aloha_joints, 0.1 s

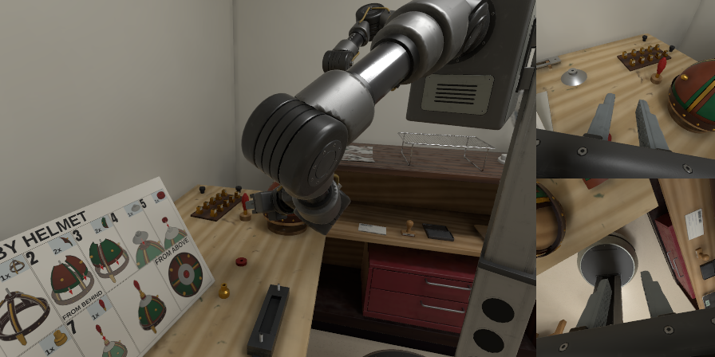R joints 105 10 -127 110 -55 11 -4, 436 -129 258, -13 -6 -99, 17 -98 3, 40. L joints 23 67 -94 121 49 -25 -142, 430 331 183, 87 -25 -42, -32 -94 -10, 29. Torso joints 914. Base. Camera -80 914 524, 59 -74 -33, -78 -63 1
[0.394, 1.167, -1.639, 2.112, 0.862, -0.430, -2.471, 0.26, 1.837, 0.176, -2.225, 1.920, -0.961, 0.190, -0.073, 0.36, 0.914, 0.000, 0.000, 0.000]

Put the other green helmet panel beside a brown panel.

[0.535, 1.255, -1.611, 2.115, 0.572, -0.562, -2.188, 0.26, 1.743, 0.225, -2.210, 1.859, -0.891, 0.009, -0.216, 0.36, 0.914, 0.000, 0.000, 0.000]
